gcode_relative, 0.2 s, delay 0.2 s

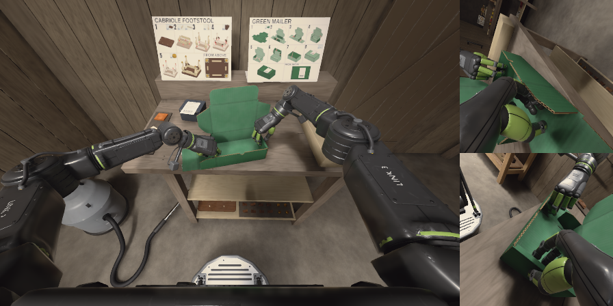R 598 -147 914, 1 -1 -100, -30 95 -1, 3, tips 15 39 122, 22 58 124, 0 56 123, -10 40 59, -21 40 54. L 539 88 888, 41 -2 -91, 6 100 0, 16, tips 15 -31 125, 24 -62 125, 6 -62 125, -10 -40 67, -22 -39 60. Base. Head 0 49. Camera 103 2 1406, 66 0 -75, 0 -100 0

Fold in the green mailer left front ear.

T1 G91 G1 X-14.2 Y-0.1 Z0.1 A0.2 B-0.4 C-3.6 S0.0
T1 M100 (little) -0.4 1.0 -1.3
T2 G91 G1 X0.0 Y2.3 Z-0.1 A0.0 B0.0 C-3.1 S16.5
